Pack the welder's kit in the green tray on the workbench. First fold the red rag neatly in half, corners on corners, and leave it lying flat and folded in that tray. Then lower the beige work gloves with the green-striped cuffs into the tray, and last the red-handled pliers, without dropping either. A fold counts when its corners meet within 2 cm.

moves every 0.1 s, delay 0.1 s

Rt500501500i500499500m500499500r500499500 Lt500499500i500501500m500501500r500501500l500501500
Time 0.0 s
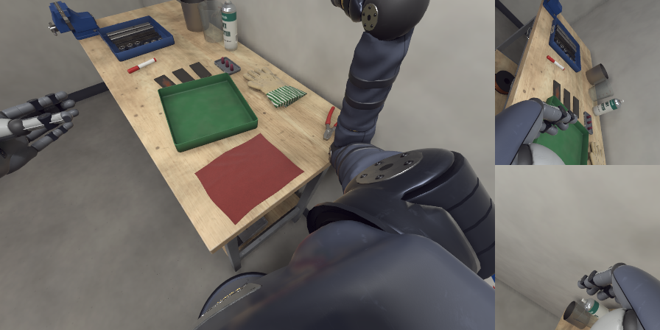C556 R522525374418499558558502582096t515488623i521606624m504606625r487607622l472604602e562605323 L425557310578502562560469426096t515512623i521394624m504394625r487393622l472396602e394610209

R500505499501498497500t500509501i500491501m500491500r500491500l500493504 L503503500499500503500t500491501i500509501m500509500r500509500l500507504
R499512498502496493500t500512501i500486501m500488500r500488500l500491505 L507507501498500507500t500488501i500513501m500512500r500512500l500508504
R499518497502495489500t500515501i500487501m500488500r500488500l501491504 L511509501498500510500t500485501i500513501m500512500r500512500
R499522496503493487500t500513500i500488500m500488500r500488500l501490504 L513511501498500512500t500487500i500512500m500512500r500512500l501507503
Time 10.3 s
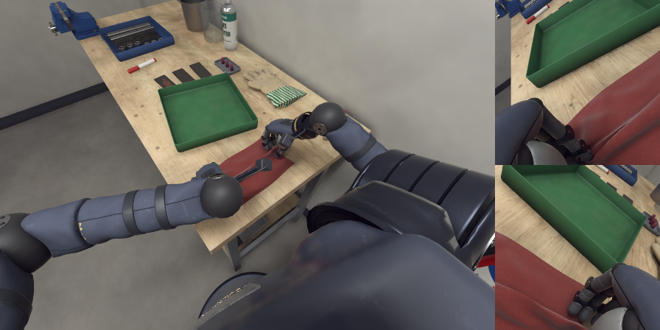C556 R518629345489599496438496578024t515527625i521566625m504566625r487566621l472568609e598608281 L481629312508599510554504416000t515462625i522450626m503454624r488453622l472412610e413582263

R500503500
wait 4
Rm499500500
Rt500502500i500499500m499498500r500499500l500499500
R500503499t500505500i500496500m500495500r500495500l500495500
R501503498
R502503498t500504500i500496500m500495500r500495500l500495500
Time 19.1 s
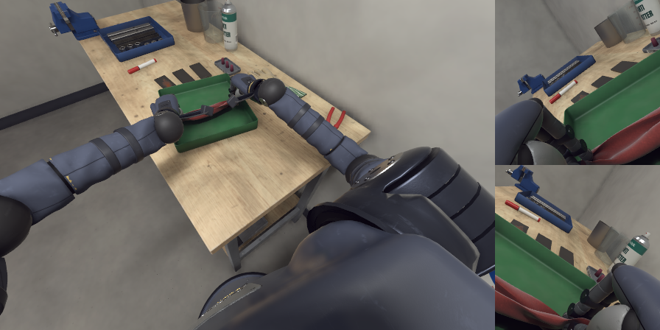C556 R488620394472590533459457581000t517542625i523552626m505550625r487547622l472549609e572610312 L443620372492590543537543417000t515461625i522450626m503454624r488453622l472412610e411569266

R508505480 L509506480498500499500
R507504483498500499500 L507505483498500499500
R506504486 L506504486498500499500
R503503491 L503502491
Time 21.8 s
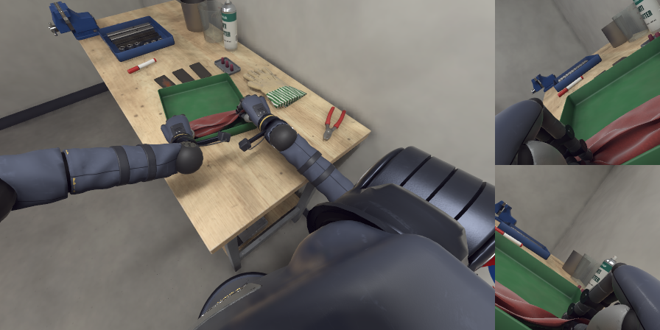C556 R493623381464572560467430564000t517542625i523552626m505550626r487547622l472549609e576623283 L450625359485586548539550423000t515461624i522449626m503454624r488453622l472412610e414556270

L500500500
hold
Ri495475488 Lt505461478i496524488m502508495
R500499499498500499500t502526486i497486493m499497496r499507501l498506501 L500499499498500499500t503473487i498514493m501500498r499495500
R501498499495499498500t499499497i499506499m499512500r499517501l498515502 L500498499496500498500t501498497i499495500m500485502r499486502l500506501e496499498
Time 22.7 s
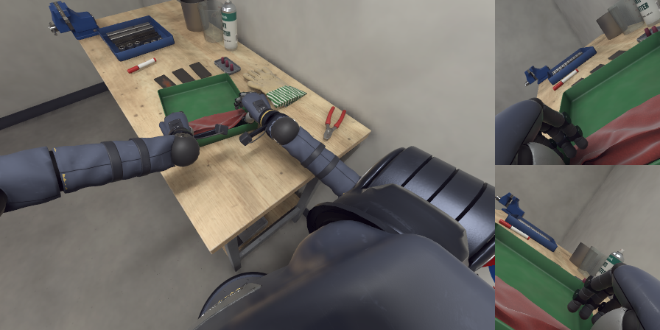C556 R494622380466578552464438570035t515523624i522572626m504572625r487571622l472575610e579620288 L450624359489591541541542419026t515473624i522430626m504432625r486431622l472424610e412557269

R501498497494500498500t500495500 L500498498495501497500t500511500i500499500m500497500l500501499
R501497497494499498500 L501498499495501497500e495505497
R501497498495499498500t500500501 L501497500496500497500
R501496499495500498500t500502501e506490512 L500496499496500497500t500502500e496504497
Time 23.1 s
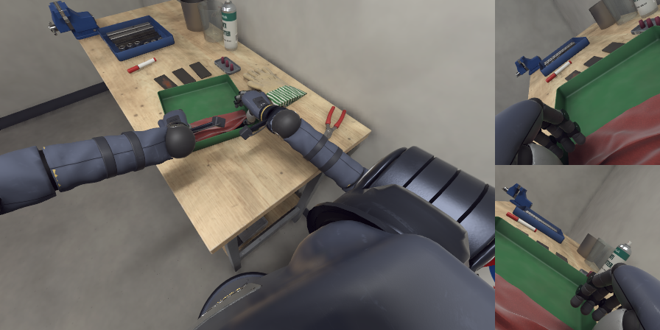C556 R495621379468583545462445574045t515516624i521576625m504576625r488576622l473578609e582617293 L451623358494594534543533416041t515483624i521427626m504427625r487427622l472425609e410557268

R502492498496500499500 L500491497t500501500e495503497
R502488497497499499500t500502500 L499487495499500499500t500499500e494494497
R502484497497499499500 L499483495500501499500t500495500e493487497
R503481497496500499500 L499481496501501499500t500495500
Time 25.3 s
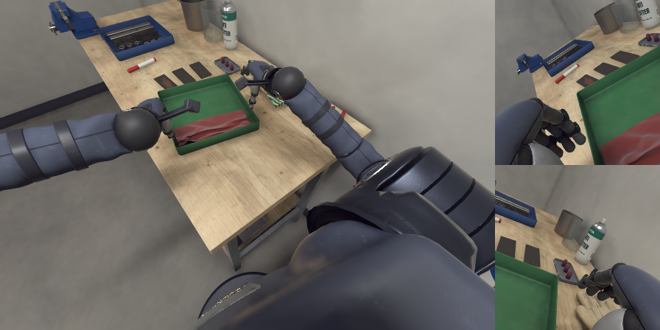C556 R500604390471588537485458589096t515488623i521605624m504606626r487606621l472603603e576610309 L444604346503595533543528414036t515479624i521427626m504427625r487427622l472425609e394547256

R505497527499516506500 L486495480500502498500
R505498527499516506500 L486494480500502498500
R505499527499516507500 L485493481500501498500
R506500527498516507500 L485494481500501498500
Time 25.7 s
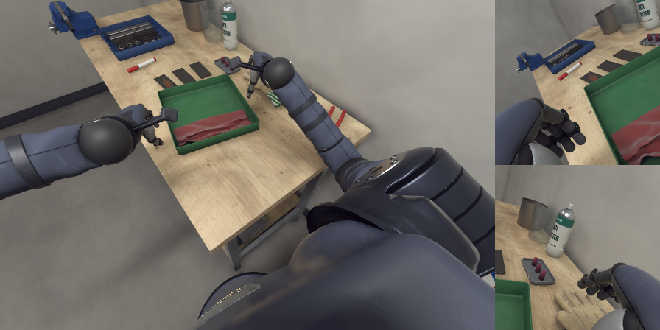C556 R502603402471586541512460591096t515488623i521605624m504606626r487607621l472604602e565613313 L438602337507594533541527413036t515479624i521427626m504427625r487427622l472425609e386546247

R505501527498516506500 L485494480500502498500
R505501527499516506500 L485494480500502498500
R505501527499516506500 L485494480500502497500
R505502527498516506500 L486494480
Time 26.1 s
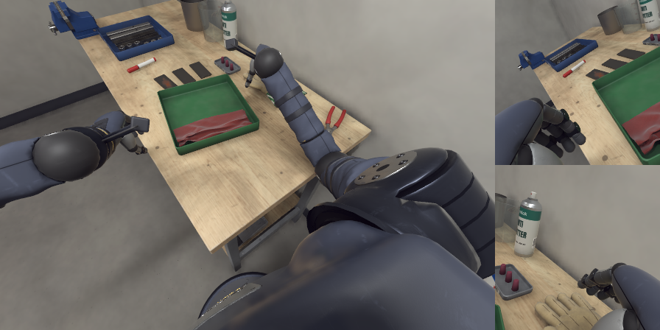C556 R505603414473585546538466586096t515488623i521605624m504606626r487607621l472604602e553613317 L432599328511594533540526412036t515479624i521427626m504427625r487427622l472425609e379544236

R505503527498515507500e477489513 L486494481500501498500
R505504527499516507500e478487513 L486494481500502498500
R505504527499516506500 L487494481500502498500
R505504527498515506500 L487495482500502498500
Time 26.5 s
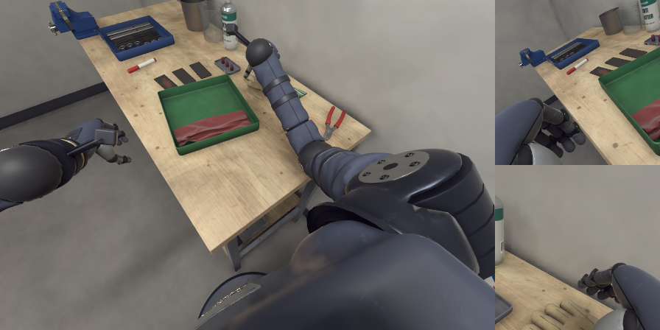C556 R507605427476583550561473575096t515488623i521605624m504606626r487607621l472604602e542609323 L425597320514593533538526411036t515479624i521427626m504427625r487427622l472425609e373543224

R505504527498515506500 L487495483500502498500
R505505526499515506500 L488495484500501498500
R505505523499514506500 L489496486500501498500e497495479
R504505520499512505500 L491496487
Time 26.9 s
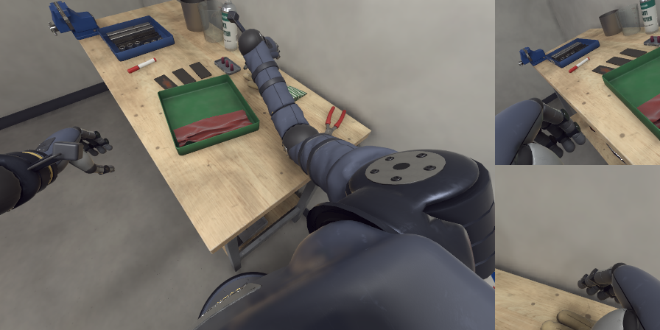C556 R510607439479583552579482559096t515488623i521605624m504606626r487607621l472604602e531600330 L420594312518593533537525410036t515479624i521427626m504427625r487427622l472425609e370543212

R503503514499508503500 L494496491500501499500
L497499496
R500500501
hold
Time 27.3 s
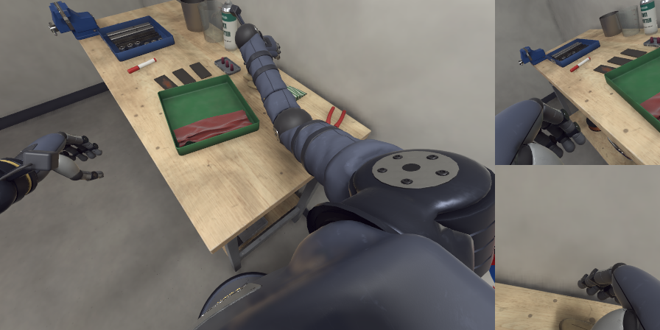C556 R511609445482583553586487549096t515488623i521605624m504606626r487607621l472604602e527593334 L417593308520592533536524410036t515479624i521427626m504427625r487427622l472425609e369541206

L501500500
hold
hold
hold
hold
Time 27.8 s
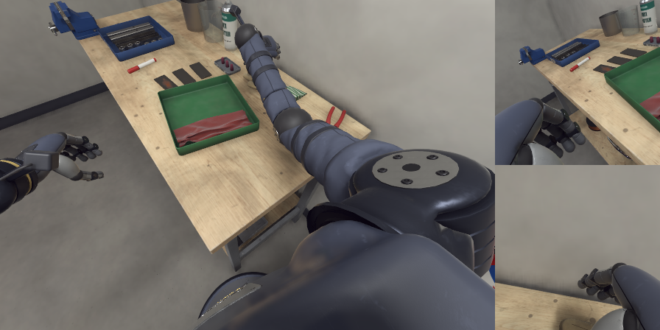C556 R511609445482583553586487549096t515488623i521606624m504606626r487607621l472604602e526593334 L417593308520592533536524410036t515479624i521427626m504427625r487427622l472425609e369541206

Ri500501500
Rt500496499i500505498m500502499l500501500
Rt500489495i500513493m500509495r500505497l499503499
Rt500482489i500518488m500513491r500512493l499509494
Rt501482487i500519486m500520485r500520487l498515488
Rt500488489i500512489r500514490l498516485
Rt500494494i500506493m500510492r500507494
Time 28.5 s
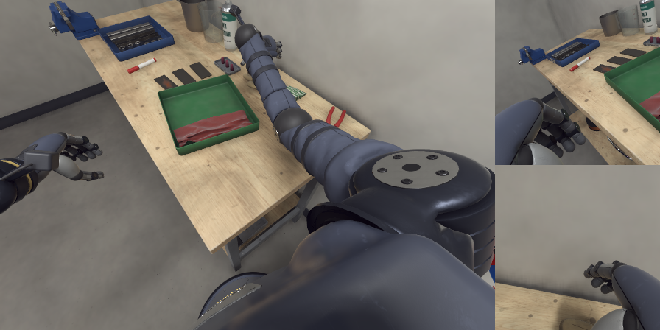C556 R511609445482583553586487549096t515470613i521623614m504621616r487620614l471613596e526593334 L417593308520592533536524410036t515479624i521427626m504427625r487427622l472425609e369541206

Rt497498497r500505495l499506493
Rt500499499m500501499l499504495
R500502501r500503497
R498512505499501500500
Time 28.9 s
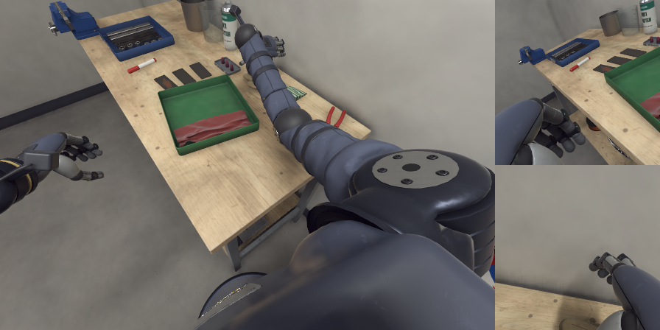C556 R511609445482583553586487549096t514464607i521629607m504630608r487630606l470623586e526593334 L417593308520592533536524410036t515479624i521427626m504427625r487427622l472425609e369541206

R495522509497501500500
R494529511497500499500
R494529511497500499500
R497523506
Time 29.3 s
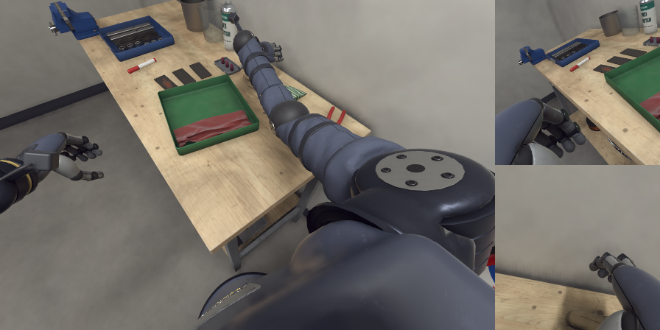C556 R509618449483584551586488549096t515464607i521629607m504630608r487631604l469624584e523588336 L417593308520592533536524410036t515479624i521427626m504427625r487427622l472425609e369541206

R499515502
R500513500
R500512500
R501512499
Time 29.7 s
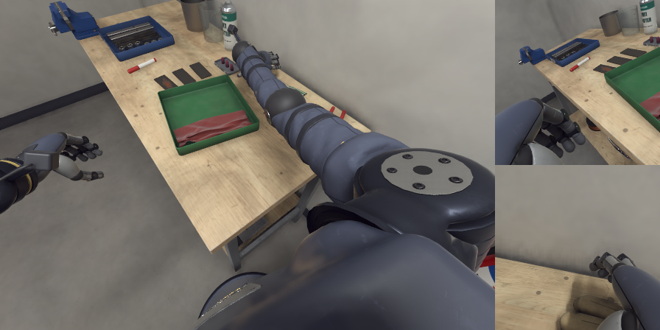C556 R508627451483585549586489549096t515464607i521629607m504630608r487631604l469624584e520582338 L417593308520592533536524410036t515479624i521427626m504427625r487427622l472425609e369541206

R500509500
hold
R500507500t498500500
hold
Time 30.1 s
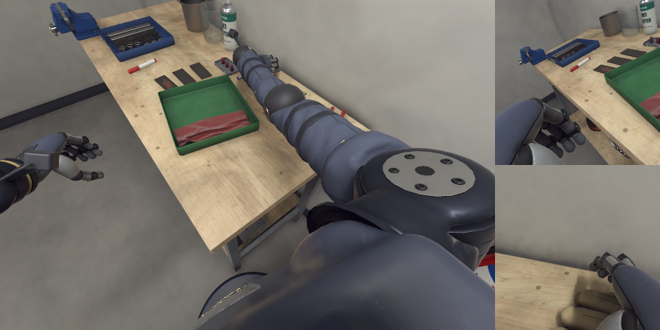C556 R508629451482585549586489550096t517463606i521629607m504630608r487631604l469624584e520580339 L417593308520592533536524410036t515479624i521427626m504427625r487427622l472425609e369542207

R501506499t497501500
R501506499t497501500
Rt496501500
R500505500
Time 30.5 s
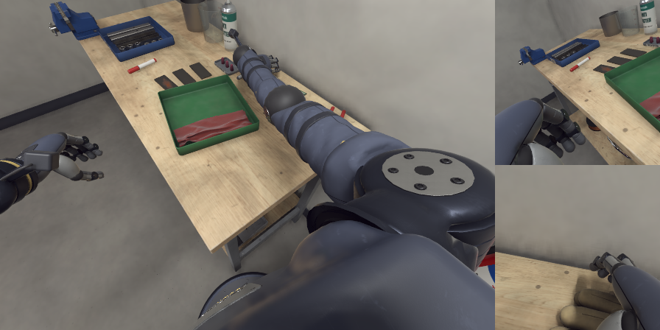C556 R508629451482585549586490550096t517463606i521629607m504630608r487631604l470624584e520581339 L417593308520592533536524410036t515479624i521427626m504427625r487427622l472425609e369542206

R498500499t496501500l500501498
R496496498l500501499
R494497497t497501500
R493501496t499500500
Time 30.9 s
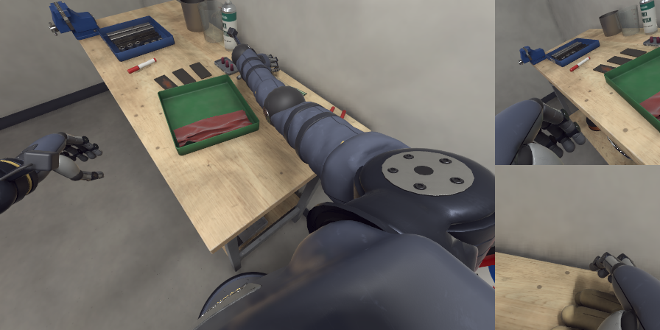C556 R507628450482585549586490549096t514464606i521629607m504630608r487631604l470624585e520582338 L417593308520592533536524410036t515479624i521427626m504427625r487427622l472425609e369541206

R496505497t502500500
R499507499
R500506500
Rr499498502
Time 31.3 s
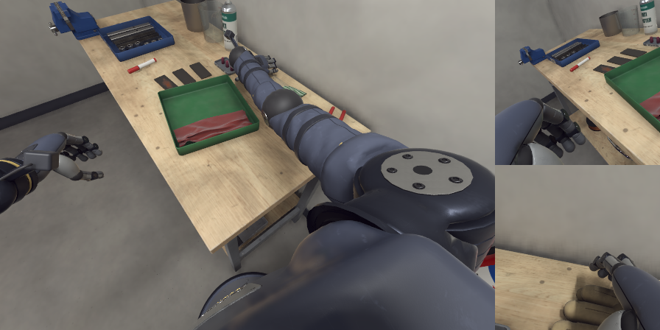C556 R506629449483585549586488549096t514464606i521629607m504630608r489633603l469625583e519582337 L417593308520592533536524410036t515479624i521427626m504427625r487427622l472425609e369541206

Rr498497503
Rt500500501
Ri500495505m500495505l501496505
R500502500i500496504m500497503r499498502l502495506
R500501500t500511508i500495503m500497501r499496502
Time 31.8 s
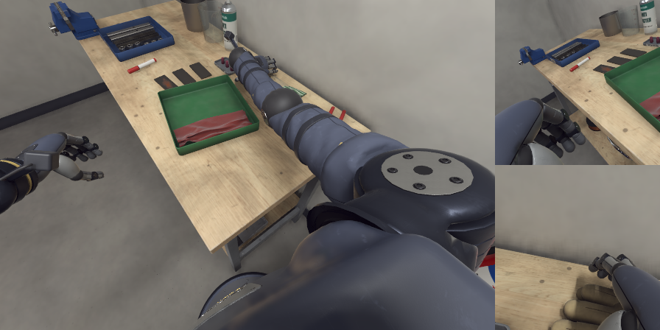C556 R506629450484585550586488549096t515464606i521627609m504629610r488632603l470624585e519582337 L417593308520592533536524410036t515479624i521427626m504427625r487427622l472425609e369541206

R499501500t501522513i499491504m500494501r499495503
R499500500t501529514i499487505m500491502r499495503
R500500500t500524511m500490503r500494504
R501502499t498522510i500491504m501486506r501492505l501496505
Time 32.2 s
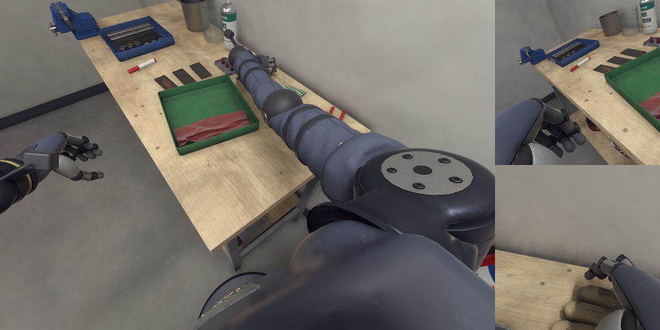C556 R505627450483585550586488550096t517478615i520616614m503628609r487631604l470622587e519583338 L417593308520592533536524410036t515479624i521427626m504427625r487427622l472425609e369541206

R504507495t497517507
R506509490499499501500t495514505i500493503m501488505r501493504l500496504
R508510484499498501500t494513503i500493503m500488505r500493504l500496504
R509511479499498501500t496520504i499491504m499490505r499497502
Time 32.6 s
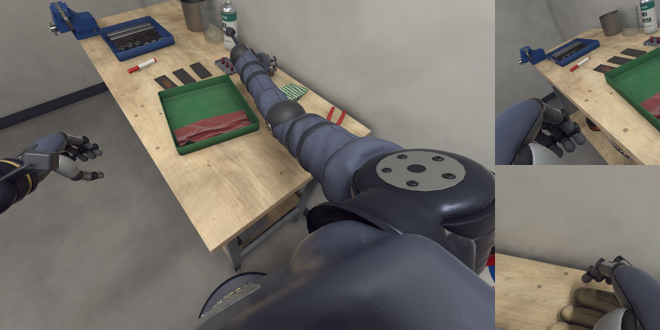C556 R507626447482585550585488551096t521492622i522611617m506623613r490627607l472618592e522588335 L417594308520592533536524410036t515479624i521427626m504427625r487427622l472425609e369541206

R511511479499498501500t497521503i499492503m499490504r498498502l500497503
R512511480499498500500t497514502i499495503m500491504l499496504
R512510481500498500500t493501500i500498502m500493504r500499501 L500500502
R511508483500498500500t492492498i500504500m499497503l499496504
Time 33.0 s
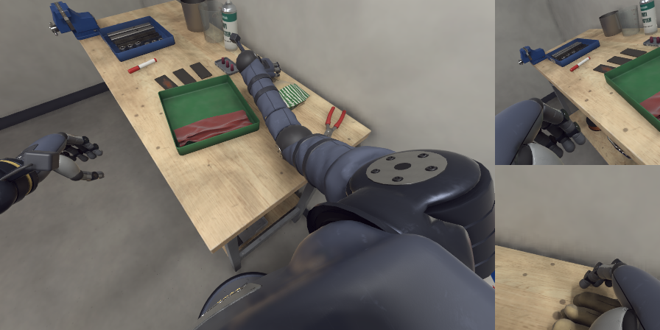C556 R510626439480585549583488554090t525505625i520604621m505616617r488625609l473615594e529602328 L417593308520592533536524410036t515479624i521427626m504427625r487427622l472425609e369541206

R510508483499498501500t492488497i500506499l498495504
R509508486t493490497m498498502r499500500l498494505
R507508492498500501500t494493498i500503500m498498502r499501500l498495504 L501500501
Rt495496499l498496503
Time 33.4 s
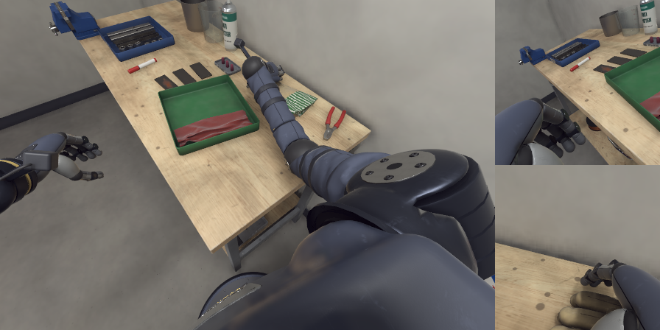C556 R513626433479585549581487557096t520487621i520610620m507616619r489625609l473611597e534609323 L417593308520592533536524410036t515479624i521427626m504427625r487427622l472425609e369541206

Rt496497499i501502500l499496503
hold
R502505499t498498499i500501499m497499501l499497502
R501499500495500500500t498493498i500505496m497504498r499501499l498502498
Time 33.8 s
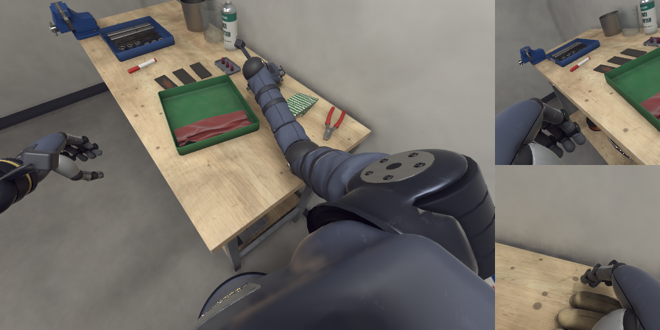C556 R514626433480585549581487557096t517483620i521612620m508615619r489626609l473610598e535609323 L417593308520592533536524410036t515479624i521427626m504427625r487427622l472425609e369541206

R501493500491499498500t501486493i500513491m497511493r499503497l498508493
R502490500488497496500t500484488i500516488m497515489r499505496l497514487
R502490500487496494500t499489490l498511489
R502496499486496493500r500502498
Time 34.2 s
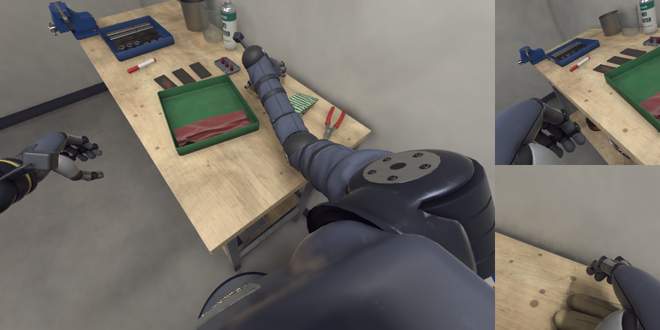C556 R514624432483592536578491561096t516466610i521626610m505628611r487630605l471619590e533605326 L417593308520592533536524410036t515479624i521427626m504427625r487427622l472425609e369541206

R502501498485496492500t499498497l499504495
R502506499486496493500l499504496
R501509499489496494500
R501510499494498496500l499503496
